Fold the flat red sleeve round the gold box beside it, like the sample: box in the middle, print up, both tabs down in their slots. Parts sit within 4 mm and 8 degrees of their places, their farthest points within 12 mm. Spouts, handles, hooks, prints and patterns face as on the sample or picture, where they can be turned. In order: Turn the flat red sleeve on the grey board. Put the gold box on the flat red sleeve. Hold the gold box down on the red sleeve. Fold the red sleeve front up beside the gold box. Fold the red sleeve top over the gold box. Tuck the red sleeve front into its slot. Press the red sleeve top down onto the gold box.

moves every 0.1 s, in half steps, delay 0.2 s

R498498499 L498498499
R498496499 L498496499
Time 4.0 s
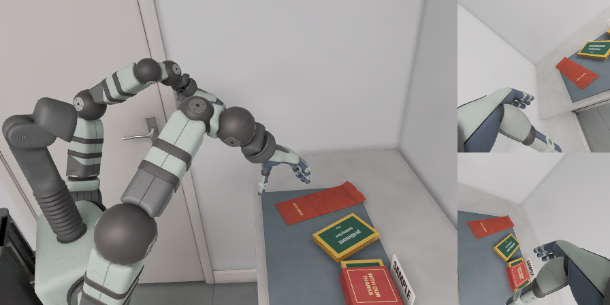C532 R519612394500600499590500543081t513490603i518589604m503590605r489590602e453587341 L475617489500600500410500456080t513510603i518411604m503411605r489410602e390587475

R498486499e502488501 L497486500e502488501
R496472499e503472500 L496472499e502472501
R496460499e502462501 L497460498e502462501
R497452498e499458507 L497452498e505458497
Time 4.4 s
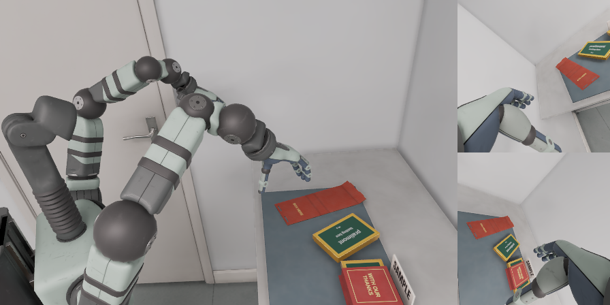C532 R519609394500600499590501543081t513490603i518589604m503590605r489590602e453584342 L475614489499600500410500456080t513510603i518411604m503411605r489410602e390584475

R498446499e497456513 L498446499e507456491
R498452499e501458508 L498452499e507458495
R497460500e503460502 L498458499e504460501
R498462499e504460501 L497460500e503460502
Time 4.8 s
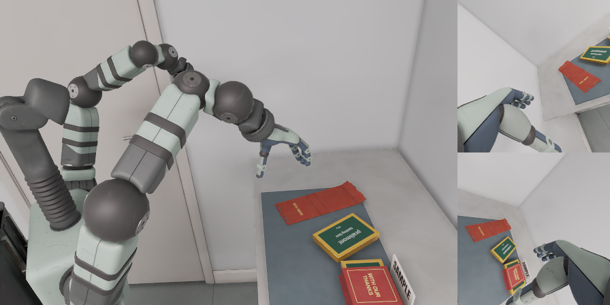C532 R519598394500600499590500543081t513490603i518589604m503590605r489590602e453574343 L475603489500600500410500456080t513510603i518411604m503411605r489410602e390575474

R498456499e502460504 L497456500e503460500
R497456498e502460504 L498456499e504460498
R496460499e502460501 L497460498e503460500
R497458500e503460502 L497460498e502460501
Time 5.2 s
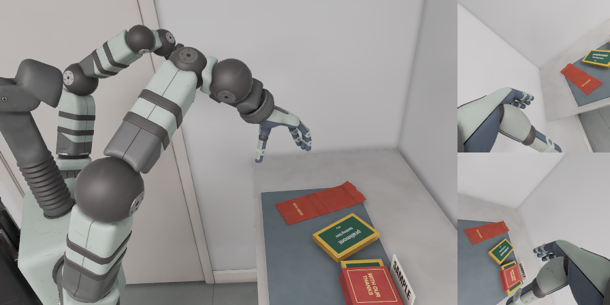C532 R519589394500600499590501543081t513490603i518589604m503590605r489590602e453565343 L475593489500600500410500456080t513510603i518411604m503411605r489410602e390565474

R498458499e503460502 L497460500e503460502
R498458499e503460502 L497458500e504460501
R497460498e502460501 L498458499e503460500
R496466499e504462495 L498464499e502462504
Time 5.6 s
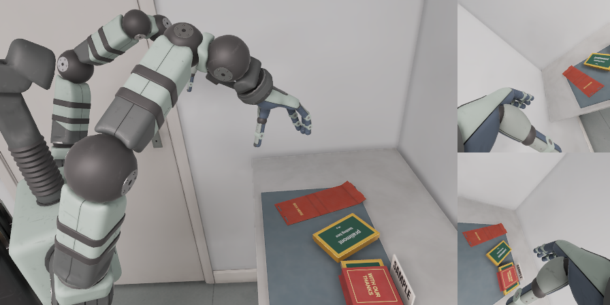C532 R519580394500600499590500543081t513490603i518589604m503590605r489590602e453556343 L475584489500600500410500456080t513510603i518411604m503411605r489410602e390556474

R497476498e507470491 L497478498e500470510
L497490498
hold
hold
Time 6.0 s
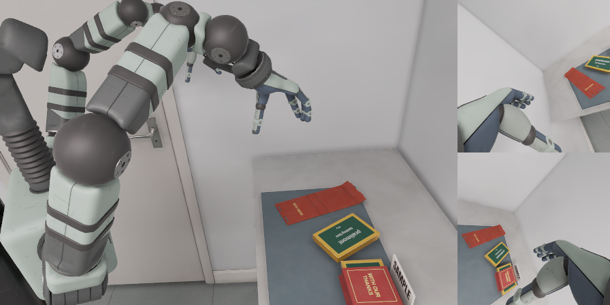C532 R519575394500600499590500543081t513490603i518589604m503590605r489590602e454549341 L475579489500600500410500456080t513510603i518411604m503411605r489410602e390550475

hold
hold
hold
B505498502
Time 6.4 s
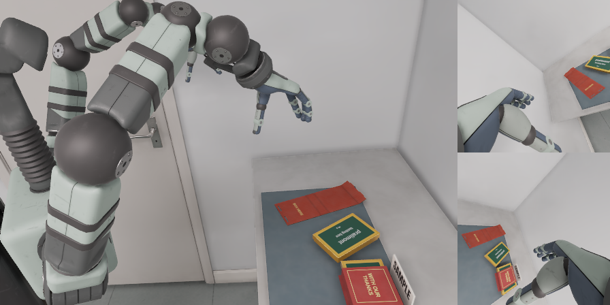C532 R519575394500600499590501543081t513490603i518589604m503590605r489590602e453549341 L475579489499600500410500456080t513510603i518411604m503411605r489410602e390550475

B515494505
B526489508
B534485511
L514504499 B541482514
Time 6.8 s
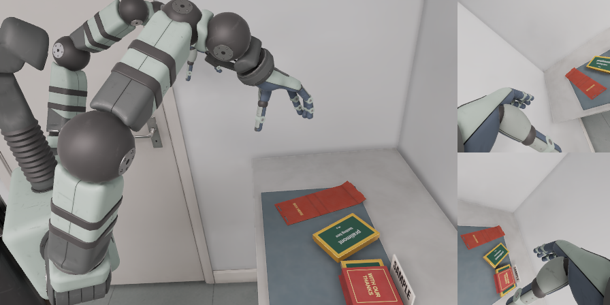C532 R523574397501600499589500545081t513490603i518589604m503590605r489590602e461549343 L478579491500600500411500455080t513510603i518411604m503411605r489410602e395550476

R507502498 B547480516
B550479517
B550479517
B548480516
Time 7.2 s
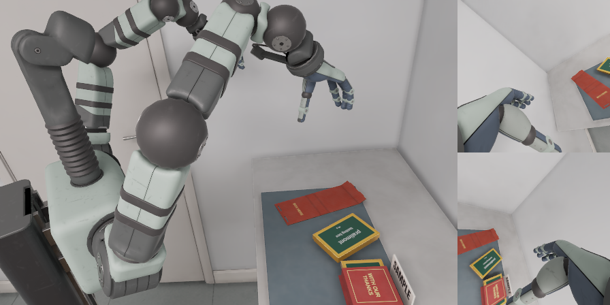C532 R547575405500600499587501549081t513490603i518589604m503590605r489590602e485549348 L497580496499600500413500451080t513510603i518411604m503411605r489410602e413550477

B545481515
B539484513
B531487510
B521491507
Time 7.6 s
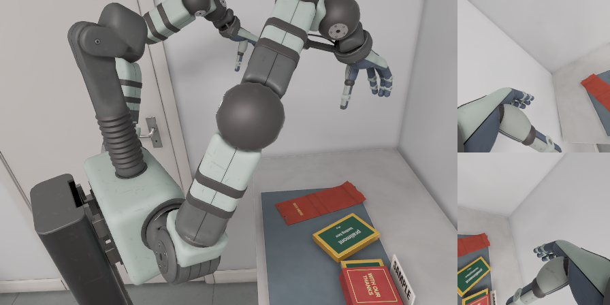C532 R568575414500600499585501553081t513490603i518589604m503590605r489590602e508549354 L514579503499600500415500447080t513510603i518411604m503411605r489410602e430550480

B511495504
hold
hold
hold
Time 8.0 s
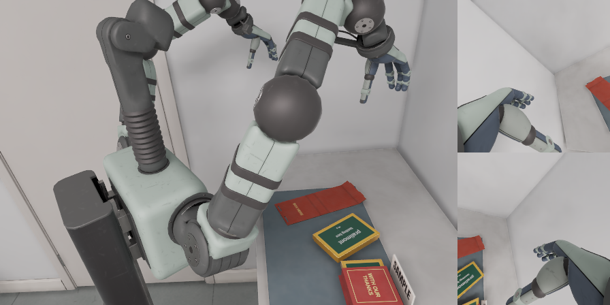C532 R574575417500600499584501554081t513490603i518589604m503590605r489590602e515549356 L519579505499600500416500446080t513510603i518411604m503411605r489410602e435550481

hold
hold
hold
hold
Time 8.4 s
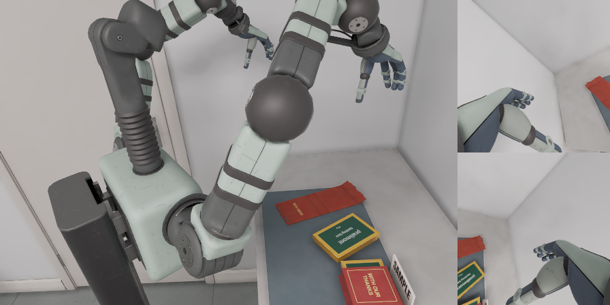C532 R573575417500600499584501554081t513490603i518589604m503590605r489590602e515549356 L518579505499600500416500446080t513510603i518411604m503411605r489410602e435550481

hold
hold
hold
Rt500499500i500501500
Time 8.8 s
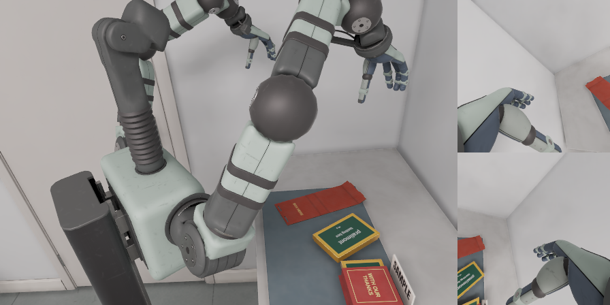C532 R573575417500600499584500554081t513490603i518589604m503590605r489590602e515549356 L518579505500600500416500446080t513510603i518411604m503411605r489410602e435550481

Rt500494498i500507497m500504498r500502499
Rt498487493i500515492m500511494r500508496
Rt500483489i500517489m500517489r500513492
Rt500484488i500515489m500517488r500514491
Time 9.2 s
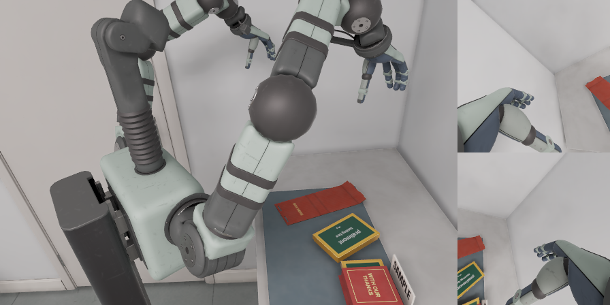C532 R573575417500600499584501554081t512484601i518594602m503593603r489592601e515549356 L518579506499600500416500446080t513510603i518411604m503411605r489410602e435550481

Ri500510491r500514490
Ri500508492m500506495r500510492
Ri500505494
Ri500502497
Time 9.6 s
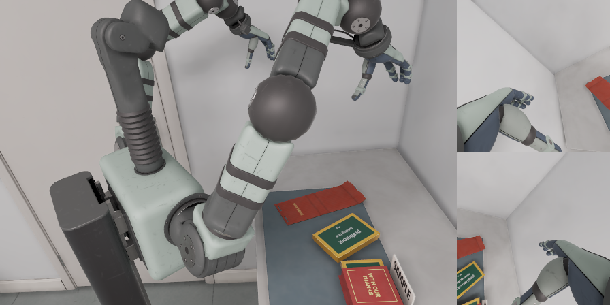C532 R573575417500600499584500554081t512469590i518608592m503610592r489609590e515549356 L518579505500600500416500446080t513510603i518411604m503411605r489410602e435550481

Lt503498501i500498499
Lt521486502i503488494m500492499r500497499
Lt543457494i506478487m500479494r498487495
Lt545432477i509472480m501469487r494475486
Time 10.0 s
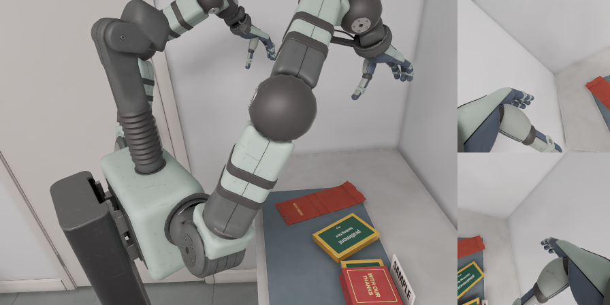C532 R573575417500600499584501554081t512469589i518610589m503611591r489611588e515549356 L518579505499600500416500446080t518508604i518410604m503409605r489409602e435550481

Lt526431469i509476479m501466478r493476484
Lt505452474i506485485r493480483
Lt494476486r496488488
Li501495493r498493492
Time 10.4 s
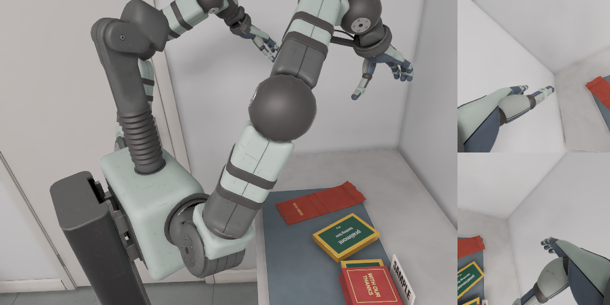C532 R573575417500600499584501554081t512469589i518610589m503611591r489611588e515549356 L518579505500600500416500446047t563436579i528382585m504371586r483383586e435550481

Lt497496498
R496506501 L496506499500502500500
R494516506e500500494 L492518500500506500500
R490534516500502500500e504502490 L483538503500512500500
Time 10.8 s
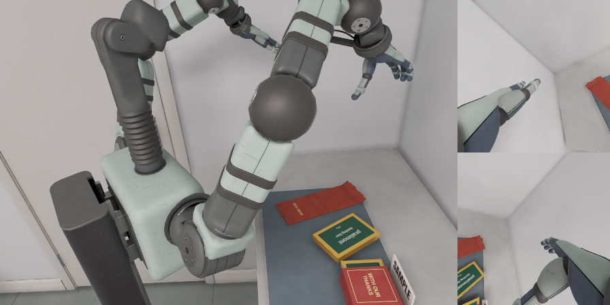C532 R573575417500600499584500554081t512469589i518610589m503611591r489611588e515549356 L518580505499600500416500446040t558427573i529379581m504368582r481378581e435550482

R484558527500506500500 L473560504500520500500
R480578537501506499500 L466580506500526500500
R477590542501506499500 L463594506500530500500
R477594542500506500500 L462600504500532500500
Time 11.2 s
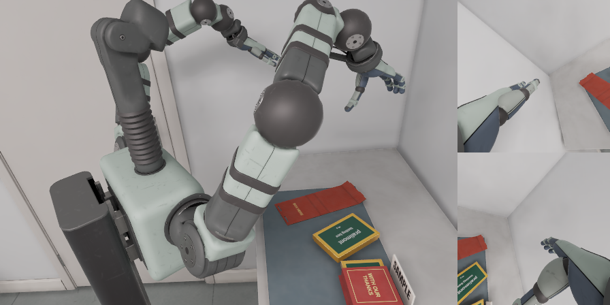C532 R571588423500600499586500551081t512469589i518610589m503611591r489611588e518551353 L513593506499600501409500459040t557426573i529379581m504368582r481378582e425556493

R477596542500508500500 L462602504500534500500
R477598542501508499500 L459602504500534500500
R477598542501506499500 L459602504499534499500
R479596541501506501500 L462602504499534499500
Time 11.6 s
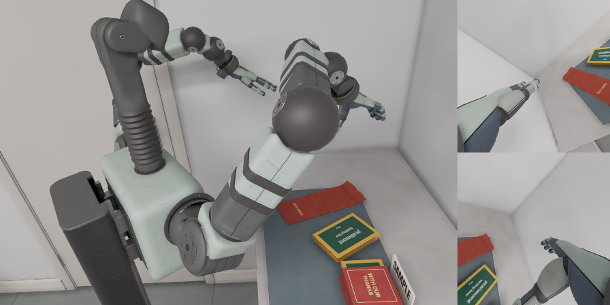C532 R566609433501600499588500547081t512469589i518610589m503611591r489611588e524555357 L505615507500600501401500483040t557426573i529379581m504368582r481378582e413570506

R479596544501508501500e528528559 L462600504500532500500e467576535
R480598542501508499500e527532567 L463600503500532500500e470576530
R479598541501506499500 L463602503500534500500
R479596541501506499500 L460600503500534500500
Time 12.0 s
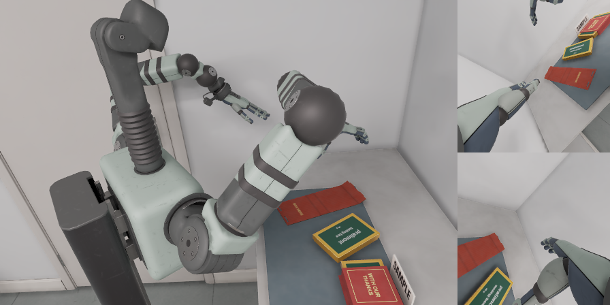C532 R561631443501600500591499542081t512469589i518610589m503611591r489611588e530560370 L497638509500600500400500508040t557426573i529379581m504368582r481378582e404587514

R477598540500508500500 L460600503500534500500
R477598540501508501500 L460602503501534501500
R479596541503508500500 L463602503501532501500
R482596541501506499500 L465598501500532500500
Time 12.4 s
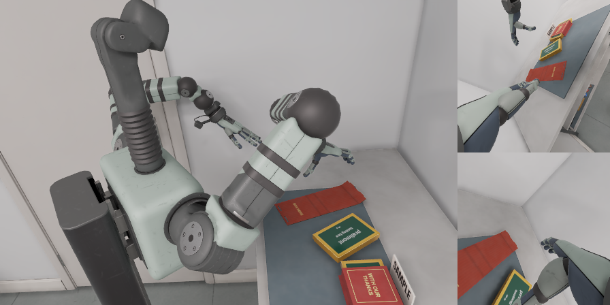C532 R557653452501600500593499537081t512469589i518610589m503611591r489611588e532569387 L488661510500600500406500534040t557426573i529379581m504368582r481378582e399600517

R480598540501506499500e500574576 L465592501500532500500
R480596537501508499500 L469578503500526500500
R483596531500508500500 L477558500500520500500
R487586524500506500500e496578547 L486536500500512500500
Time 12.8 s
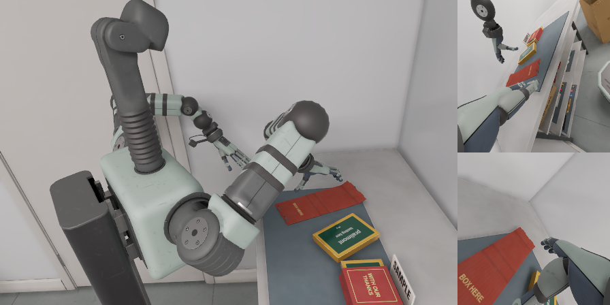C532 R553675462502600500595498531081t512469589i518610589m503611591r489611588e531584404 L480682511500600500416500554040t557426573i529379581m504368582r481378582e399606518

R491570514501504499500 L493514499501506499500
R494548506
R496524501 L499498496
R496508499501502501500
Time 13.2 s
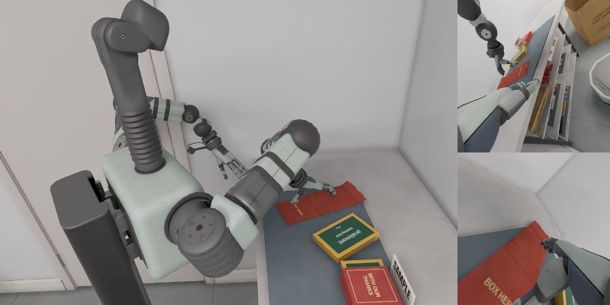C532 R551691466503600500596497528081t512469589i518610589m503611591r489611588e530598412 L479687511500600500420500559040t557426573i529379581m504368582r481378582e400607518

hold
R500498497500500500500
hold
R500498497
hold
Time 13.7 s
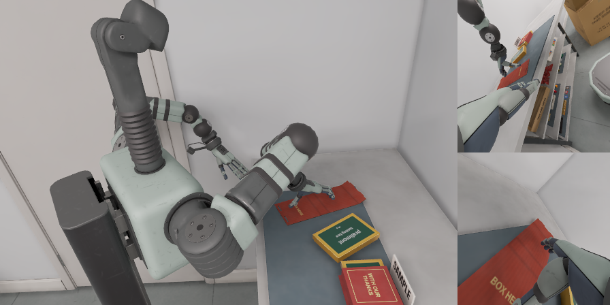C532 R550692467502600500596498528081t512469589i518610589m503611591r489611588e530599412 L479687511500600500419500559040t557426573i529379581m504368582r481378582e400607518

hold
R500498494 L499496496
R500496494
L499496496
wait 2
R499510501
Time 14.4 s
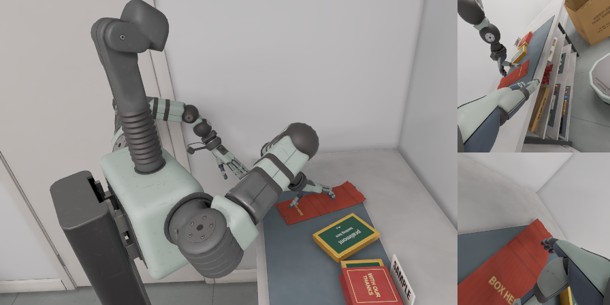C532 R550692466502600500596498528081t512469589i518610589m503611591r489611588e530598412 L479687511500600500419500559040t557426573i529379581m504368582r481378582e400607518

R499520504
R500524503
R500524500500498500500
R500518500
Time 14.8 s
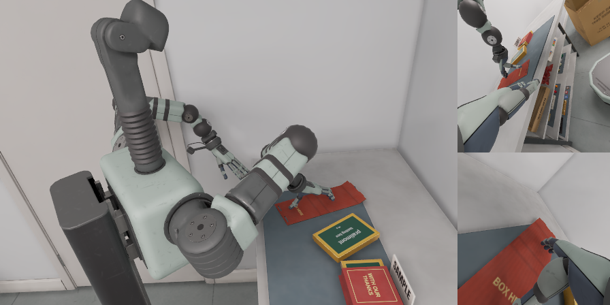C532 R550696467502600500596498528081t512469589i518610589m503611591r489611588e529601413 L478687511500600500419500559040t557426573i529379581m504368582r481378582e400607518

R499512499
hold
R499504496t499501500
hold
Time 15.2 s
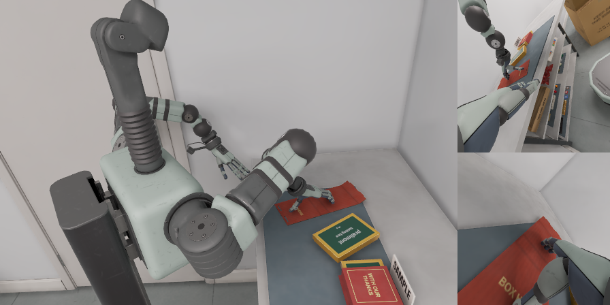C532 R550698468502600500596498529081t512468589i518610589m503612590r489611588e529603414 L478687510500600500419500559040t557426573i529379581m504368582r481378582e400607518

Rm500499501
Rt501501500
Rm501498501
R499504496
R494504494500492500500
R487504493500482500500t502501501
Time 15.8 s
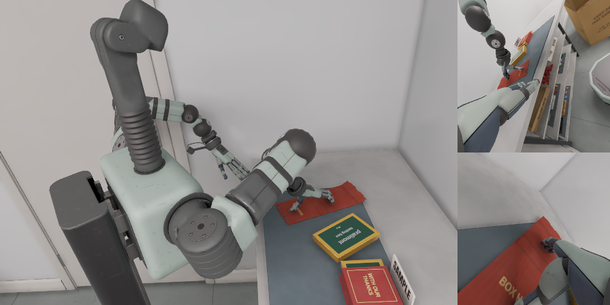C532 R550698468502600500596498529081t512469588i518610589m503612590r489611588e529603414 L478687511500600500419500559040t557426573i529379581m504368582r481378582e400607518

R480504491500472500500
R475504489500466500500t501500501m501498502
R475504489500462500500m501497502
R475504489500460500500t498500501
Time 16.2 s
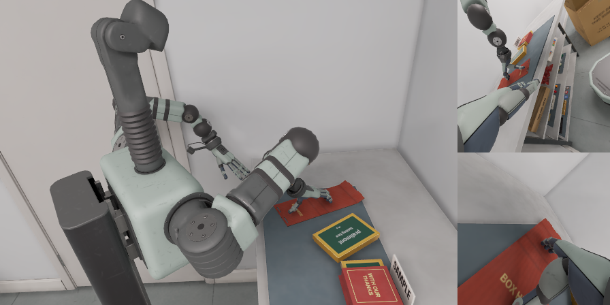C532 R548698467502600501590498543081t515469588i518610589m503611590r489611588e531600411 L479687511500600500419500559040t557426573i529379581m504368582r481378582e400607518

R476504490500460500500t496500500
R476504490501462501500t495500500
R479506490500462500500t495500500
R480504491500460500500t495500500
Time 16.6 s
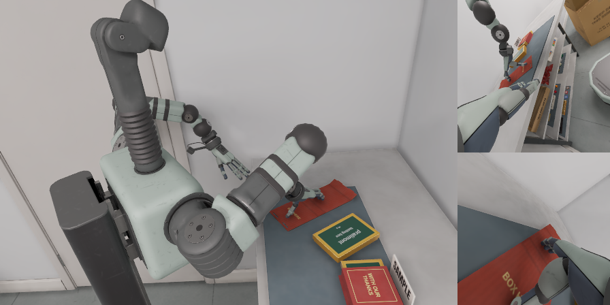C532 R543698466502600501575498566081t516469589i518610589m503610591r489611588e535596406 L478687511500600500419500559040t557426573i529379581m504368582r481378582e400607518

R482504490500460500500
R483504491500462500500
R486504491500462500500m501499501
R490504493503466500500e517506480
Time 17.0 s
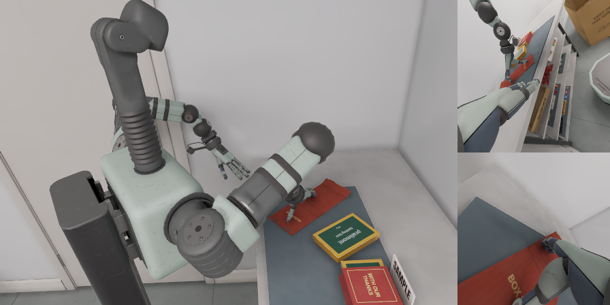C532 R539698465501600501554498584081t513468589i518610589m503610591r489611588e537594402 L478687511500600500419500559040t557426573i529379581m504368582r481378582e400607518

R493504493501478501500e514510486
R499504493500490500500t497501501
Rt496501501
hold
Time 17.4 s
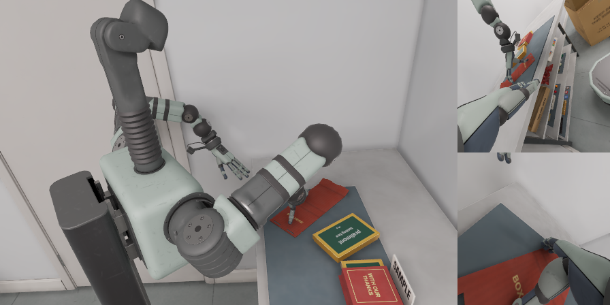C532 R538698465501600502537498593081t513468589i518610589m504610591r489611588e539594400 L478687511500600500419500559040t557426573i529379581m504368582r481378582e400607518

R499504496
Rm501500500
hold
R500500494
R500494494
R503488494503504500500t497501500m499500500
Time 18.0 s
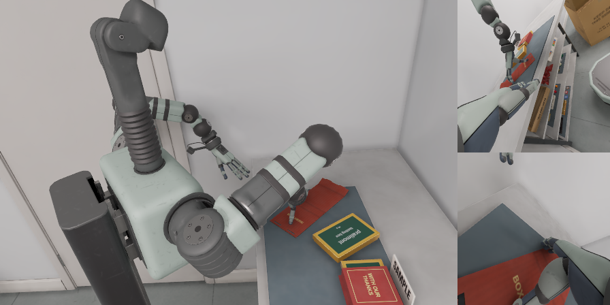C532 R537698465501600502536498593081t512469589i518610589m504610591r489611588e539594400 L478687511500600500419500559040t557426573i529379581m504368582r481378582e400607518

R506484492503514500500
R514484489503530503500t502500499
R521488484503544503500t503499499
R523492480504550504500t503499500
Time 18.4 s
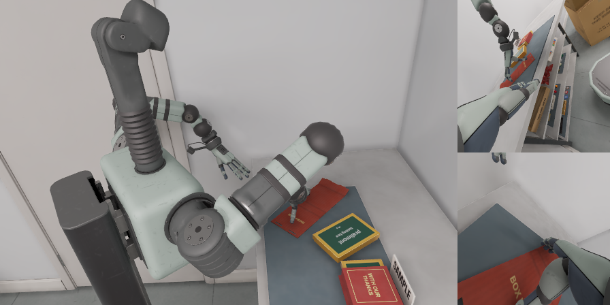C532 R539696464500600503547497588081t510469589i518610589m503610591r489611588e539591399 L479687511500600500419500559040t557426573i529379581m504368582r481378582e400607518

R521496479504552504500
R521500476503552506500
R520502475501552504500
R516504473503552503500
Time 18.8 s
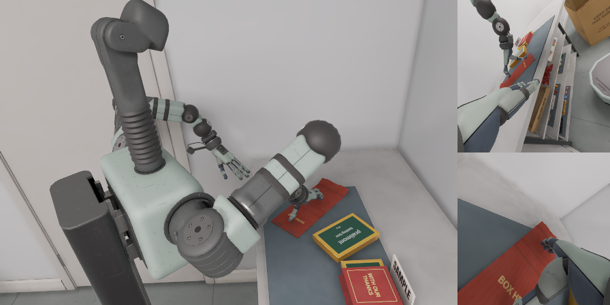C532 R544695459498600506577497564081t513469589i518610589m503610591r489611588e538592401 L479687511500600500419500559040t557426573i529379581m504368582r481378582e400607518

R511508475503546503500
R507512482503532503500
R501514490501516501500
R500514494
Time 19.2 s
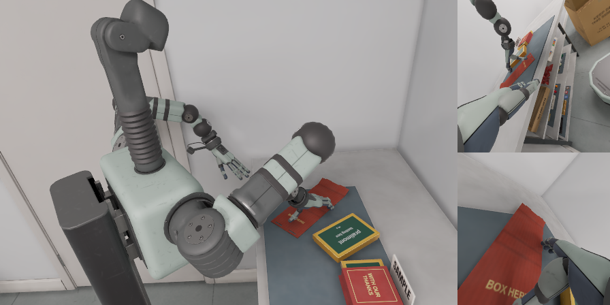C532 R547696455499600509594498535081t513469589i518610589m503610591r489611588e536595404 L478687511500600500419500559040t557426573i529379581m504368582r481378582e400607518

R500512497
Rt499500500
hold
Rt499501500
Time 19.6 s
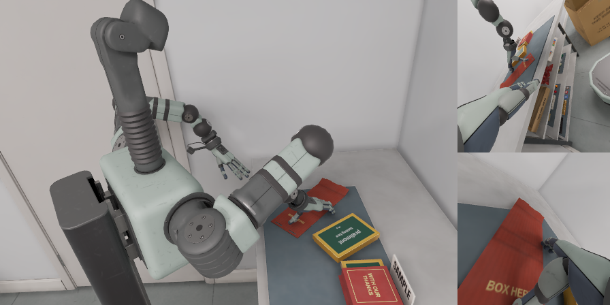C532 R547698455499600509594498533081t513468589i518610589m503611591r489611588e536597405 L478687510500600500419500559040t557426573i529379581m504368582r481378582e400607518

hold
hold
R497504497500492500500
R494504500500482500500t500501501
R493504504500472500500
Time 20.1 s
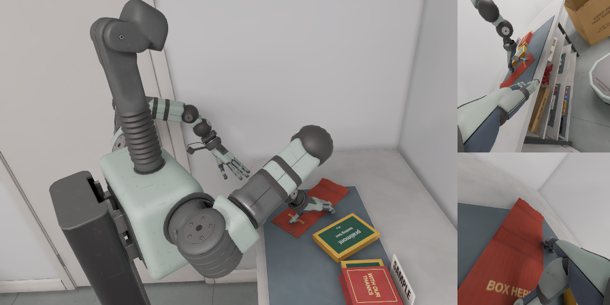C532 R547698455499600508594498534081t512469588i518610589m503611590r489611588e536597405 L478687511500600500419500559040t557426573i529379581m504368582r481378582e400607518

R489504506500464500500m502499501
R487502507501462499500e518502476
R489504506501462499500e518500473
R490504507501460501500t497501502m502499501
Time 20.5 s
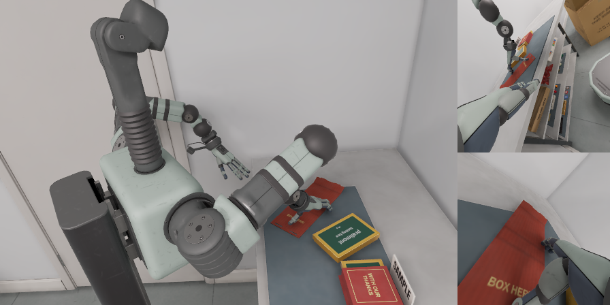C532 R546698456497600508585498552081t515468588i517610589m502611590r489611588e539595401 L478687511500600500419500559040t557426573i529379581m504368582r481378582e400607518

R491504508500460500500t496501502
R493504510500460500500t495501501
R493504510501460499500t494501501
R496504510501460499500t493501501m503498501
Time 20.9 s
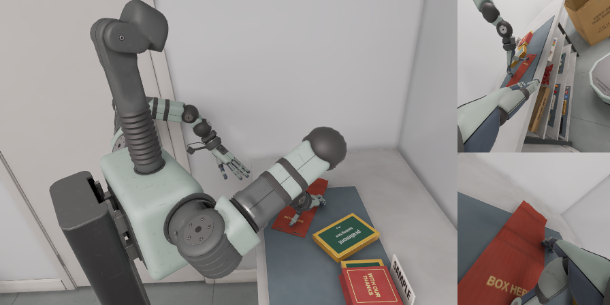C532 R544699459494600506568499574081t516468589i518610589m503612590r489611588e541594397 L478687510500600500419500559040t557426573i529379581m504368582r481378582e400607518

R499504510500460500500
R500504508501464499500t493502501
R500504506501472499500
R499504501503484500500
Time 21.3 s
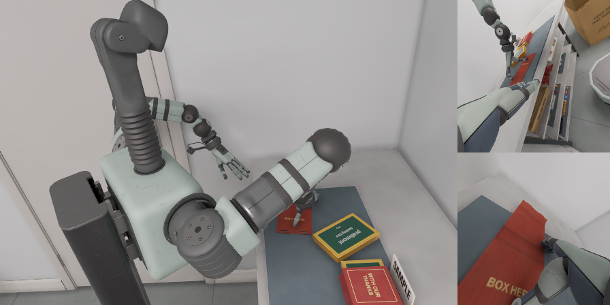C532 R543699462493600504545500589081t513468589i518610589m504611590r489611588e542594395 L478687511500600500419500559040t557426573i529379581m504368582r481378582e400607518

R500504497503492500500
Rm501498501
Rm501498502
R500504497501496499500
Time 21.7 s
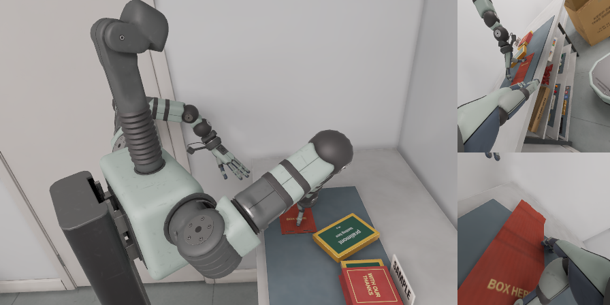C532 R543699462492600504537499593081t512469589i518610589m504611590r489611588e543595394 L478687511500600500419500559040t557426573i529379581m504368582r481378582e400607518

R501504499501490499500
R503504503500480500500m501497501
R506504506500470500500m501497501
R507504507500464500500
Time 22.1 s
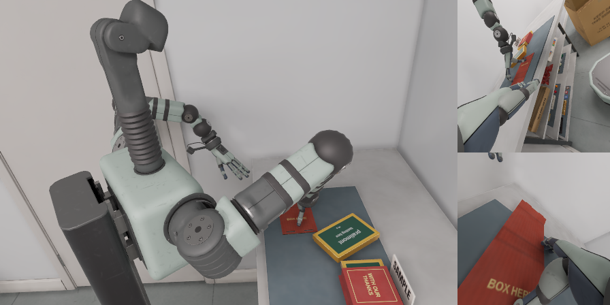C532 R543699463492600503531500595081t512469589i518610589m504611591r489611588e543595394 L478687511500600500419500559040t557426573i529379581m504368582r481378582e400607518

R510504507500462500500t497502501
R511504509500460500500
R510504507500460500500t498501501
R508504509500460500500
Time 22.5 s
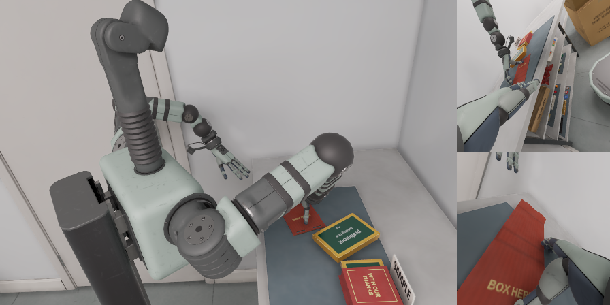C532 R545699465491600500505500600081t511469588i518610589m504611590r489611588e543597395 L478687511500600500419500559040t557426573i529379581m504368582r481378582e400607518

R507504510500460500500m500498502
R508504509500460500500t498501501
R507504507500464500500
R506506506500468500500t498501501
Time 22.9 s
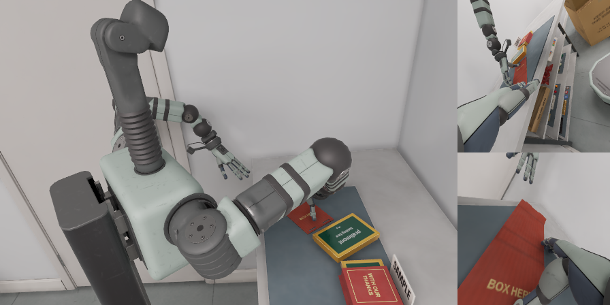C532 R547699468492600498477500597081t512469589i518610589m503611591r489611588e543602397 L478687511500600500419500559040t557426573i529379581m504368582r481378582e400607518

R503506503500478500500
R499506499500488500500t498501501
Rm502498502
hold
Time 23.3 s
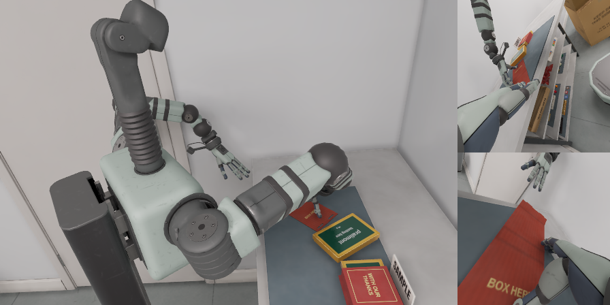C532 R549699469492600497462500593081t513469589i518610589m502611591r489611588e542605399 L478687511500600500419500559040t557426573i529379581m504368582r481378582e400607518

hold
R497498497m503497502
R499490496t498502503i500498502m502496503r500498502
R500474494500504500500t500505505i500495505m500494505r500495504
R500460492500514500500i500495504m499495504r500494504
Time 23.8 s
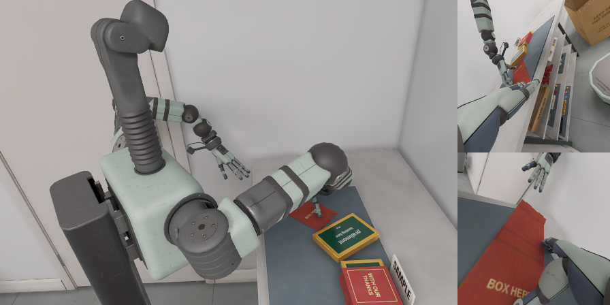C532 R548698469492600496461500592081t511469590i518610590m504609592r489611588e542605399 L479687511500600500419500559040t557426573i529379581m504368582r481378582e399607518

R501456487501530499500i500494504m499496503r500494504
R504458484501544499500t501502501
R506464483500552500500e501454470
R507470482500556500500i500501500
